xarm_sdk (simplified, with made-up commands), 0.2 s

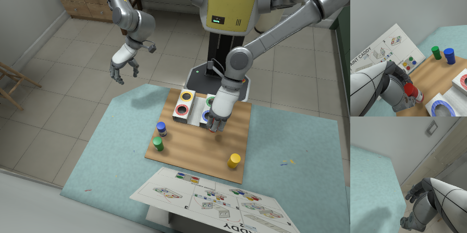R 628 -330 916, 3 -5 -100, 73 -68 6, 47, tips 13 19 134, 25 82 136, 7 82 135, -11 83 131. L 724 70 902, 0 1 -100, -99 11 0, 29, tips 15 -29 134, 25 -74 136, 6 -74 135, -11 -68 131. Base. Camera 1075 78 1524, -45 -22 -86, -32 95 -7
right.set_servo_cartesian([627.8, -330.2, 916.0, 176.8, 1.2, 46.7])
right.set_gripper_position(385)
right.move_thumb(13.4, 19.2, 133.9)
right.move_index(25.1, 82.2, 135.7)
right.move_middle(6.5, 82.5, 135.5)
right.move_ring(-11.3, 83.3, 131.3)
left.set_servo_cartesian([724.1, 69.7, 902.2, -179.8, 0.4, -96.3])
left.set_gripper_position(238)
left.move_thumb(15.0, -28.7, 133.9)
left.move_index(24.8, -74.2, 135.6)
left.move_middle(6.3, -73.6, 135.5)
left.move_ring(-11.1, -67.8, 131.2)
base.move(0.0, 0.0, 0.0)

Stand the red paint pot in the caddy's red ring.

right.set_servo_cartesian([627.7, -329.9, 916.4, 176.7, 1.2, 46.6])
right.move_thumb(13.3, 19.2, 133.9)
right.move_index(25.1, 81.9, 135.7)
right.move_middle(6.6, 83.1, 135.5)
right.move_ring(-11.3, 83.1, 131.3)
left.set_servo_cartesian([704.6, 20.7, 900.3, -179.9, 0.4, -104.3])
left.set_gripper_position(120)
left.move_thumb(16.0, -39.7, 132.0)
left.move_index(24.0, -67.4, 134.4)
left.move_middle(6.3, -70.0, 134.1)
left.move_ring(-11.1, -67.7, 131.2)
